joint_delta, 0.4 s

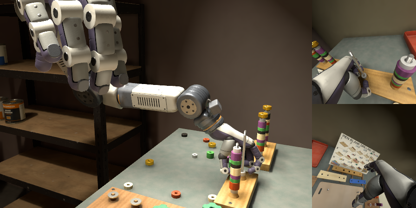R joints 79 6 -67 80 -140 94 -118, 633 53 355, 0 0 -100, 100 0 0, 96, tips 15 -12 123, 21 106 124, 4 106 125, -13 107 122, -28 104 102. L joints 3 29 15 80 16 -51 49, 538 540 27, 30 -20 -93, -56 -83 0, 18, tips 17 -24 106, 17 -70 108, 7 -43 73, -10 -41 62, -21 -39 57. Torso joints 855. Camera 870 -72 387, -70 67 -25, 69 72 0

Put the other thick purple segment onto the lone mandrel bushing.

L507487505526395406565499t500501500i500499500m500500501r500500503l500500502
